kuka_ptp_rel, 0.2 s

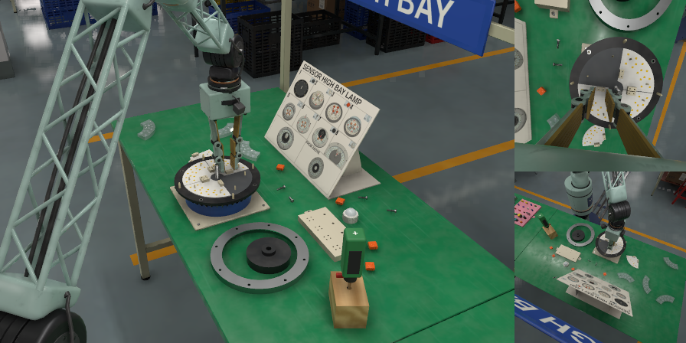R joints 44 40 93 0 47 136, 621 -576 109, 0 1 -100, 0 100 1, 28. Torso joints 34. Camera -592 -102 913, 76 -36 -54, -43 -90 -1

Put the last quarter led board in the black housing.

PTP_REL {A1 -0.46, A2 -0.62, A3 -1.99, A4 -0.03, A5 2.70, A6 -0.01}
